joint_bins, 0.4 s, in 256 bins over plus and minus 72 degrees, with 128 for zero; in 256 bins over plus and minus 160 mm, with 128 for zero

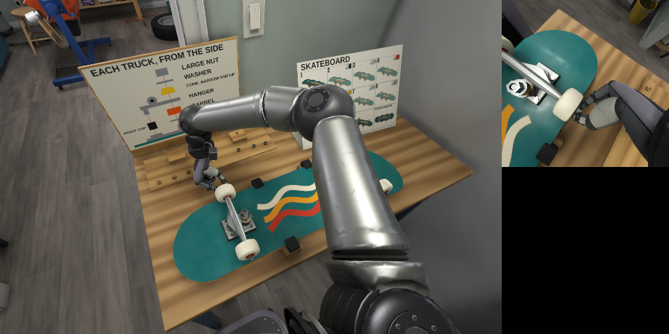R joints 108 24 52 79 -53 -75 -37, 468 -104 105, -35 -56 -75, 2 80 -60, 3, tips 12 27 104, 13 47 105, 6 37 53, -8 36 47. Torso joints 790. Base. Head -25 52. Camera 121 -33 636, 56 -26 -79, -42 -91 0

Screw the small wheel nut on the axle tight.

129 113 120 122 123 120 139 2 129 129 128 127 129 129 128 128 128 128 128 128 128 128 128 128 128 128
